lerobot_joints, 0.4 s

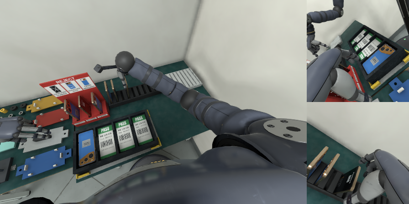R joints 46 7 -48 94 15 -90 49, 587 13 197, 0 8 -100, 100 5 1, 63, tips 15 -6 124, 15 100 126, 6 43 74, -10 40 66, -21 39 60. L joints 55 89 -70 97 136 -77 -102, 366 400 211, 1 -18 -98, 12 98 -17, 90, tips 15 6 124, 24 -100 125, 6 -99 125, -10 -40 66, -22 -39 60. Torso joints 778. Base. Camera 116 -20 674, 50 -15 -85, -29 -96 0
{"right_j1.pos": 46.3, "right_j2.pos": 7.3, "right_j3.pos": -48.1, "right_j4.pos": 93.5, "right_j5.pos": 15.2, "right_j6.pos": -90.2, "right_j7.pos": 48.6, "right_grip.pos": 65, "right_thumb_x.pos": 15.2, "right_thumb_y.pos": -6.1, "right_thumb_z.pos": 124.3, "right_index_x.pos": 15.1, "right_index_y.pos": 99.6, "right_index_z.pos": 125.5, "right_middle_x.pos": 6.1, "right_middle_y.pos": 43.4, "right_middle_z.pos": 74.2, "right_ring_x.pos": -10.0, "right_ring_y.pos": 40.2, "right_ring_z.pos": 65.8, "right_little_x.pos": -21.1, "right_little_y.pos": 39.4, "right_little_z.pos": 59.5, "left_j1.pos": 54.5, "left_j2.pos": 89.2, "left_j3.pos": -70.4, "left_j4.pos": 96.8, "left_j5.pos": 136.1, "left_j6.pos": -77.3, "left_j7.pos": -102.2, "left_grip.pos": 94, "left_thumb_x.pos": 14.8, "left_thumb_y.pos": 5.5, "left_thumb_z.pos": 124.3, "left_index_x.pos": 23.9, "left_index_y.pos": -99.5, "left_index_z.pos": 125.1, "left_middle_x.pos": 6.0, "left_middle_y.pos": -99.4, "left_middle_z.pos": 125.1, "left_ring_x.pos": -10.1, "left_ring_y.pos": -39.9, "left_ring_z.pos": 66.1, "left_little_x.pos": -21.6, "left_little_y.pos": -39.3, "left_little_z.pos": 59.9, "t1.pos": 778.2, "forward.pos": 0.0, "left.pos": 0.0, "turn_left.pos": 0.0}

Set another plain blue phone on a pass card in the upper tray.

{"right_j1.pos": 47.3, "right_j2.pos": 7.9, "right_j3.pos": -47.3, "right_j4.pos": 91.0, "right_j5.pos": 16.1, "right_j6.pos": -88.7, "right_j7.pos": 46.7, "right_grip.pos": 65, "right_thumb_x.pos": 15.3, "right_thumb_y.pos": -6.0, "right_thumb_z.pos": 124.4, "right_index_x.pos": 15.2, "right_index_y.pos": 99.5, "right_index_z.pos": 125.6, "right_middle_x.pos": 6.1, "right_middle_y.pos": 43.6, "right_middle_z.pos": 73.8, "right_ring_x.pos": -10.0, "right_ring_y.pos": 40.2, "right_ring_z.pos": 65.9, "right_little_x.pos": -21.7, "right_little_y.pos": 39.5, "right_little_z.pos": 59.1, "left_j1.pos": 54.5, "left_j2.pos": 89.2, "left_j3.pos": -70.4, "left_j4.pos": 96.7, "left_j5.pos": 136.1, "left_j6.pos": -77.4, "left_j7.pos": -102.2, "left_grip.pos": 94, "left_thumb_x.pos": 15.0, "left_thumb_y.pos": 5.8, "left_thumb_z.pos": 123.8, "left_index_x.pos": 23.8, "left_index_y.pos": -99.4, "left_index_z.pos": 125.1, "left_middle_x.pos": 5.9, "left_middle_y.pos": -99.3, "left_middle_z.pos": 125.1, "left_ring_x.pos": -10.1, "left_ring_y.pos": -39.8, "left_ring_z.pos": 66.0, "left_little_x.pos": -21.4, "left_little_y.pos": -39.3, "left_little_z.pos": 60.0, "t1.pos": 778.2, "forward.pos": 0.0, "left.pos": 0.0, "turn_left.pos": 0.0}
